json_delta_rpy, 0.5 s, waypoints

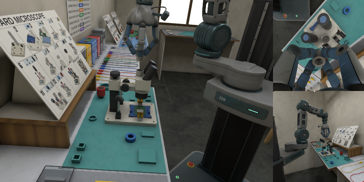R 364 -291 1044, 0 -1 -100, 72 -69 1, 24, tips 0 -20 157, 21 0 157, 0 23 158, -22 0 157. Base. Camera 868 204 1215, -64 -63 -43, -72 69 7

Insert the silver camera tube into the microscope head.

{"arm": {"position": {"x": 23.5, "y": 30.8, "z": -16.4}, "rotation": {"roll": 0.6, "pitch": 0.3, "yaw": 0.1}, "grip": 0.06, "thumb": {"thumb_x": 0.0, "thumb_y": 11.1, "thumb_z": -5.1}, "index": {"index_x": -14.9, "index_y": 0.0, "index_z": -7.4}, "middle": {"middle_x": 0.0, "middle_y": -16.2, "middle_z": -7.5}, "ring": {"ring_x": 14.9, "ring_y": 0.0, "ring_z": -7.4}}}
